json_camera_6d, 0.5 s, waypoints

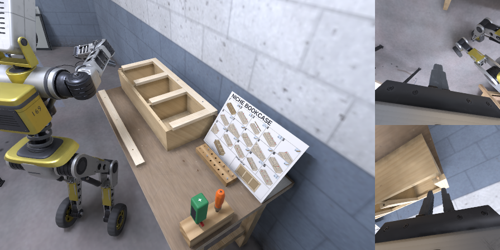R -488 -401 1366, 70 10 70, -42 -73 53, 20. L -897 -302 1172, -1 75 66, 45 59 -67, 0. Base. Camera 810, 1 -75 -66
{"right": {"position": [-0.488, -0.401, 1.366], "rotation": [-0.572, 0.672, 0.471, -0.425, -0.734, 0.531], "gripper": 0.020}, "left": {"position": [-0.897, -0.302, 1.172], "rotation": [0.893, -0.291, 0.342, 0.449, 0.590, -0.671], "gripper": 0.000}, "base": [0.000, 0.000, 0.000]}

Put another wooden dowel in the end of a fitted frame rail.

{"right": {"position": [-0.458, -0.384, 1.348], "rotation": [-0.801, 0.076, 0.594, 0.043, -0.982, 0.184], "gripper": 0.020}, "left": {"position": [-0.897, -0.302, 1.172], "rotation": [0.897, -0.286, 0.337, 0.442, 0.593, -0.674], "gripper": 0.000}, "base": [0.000, 0.000, 0.000]}
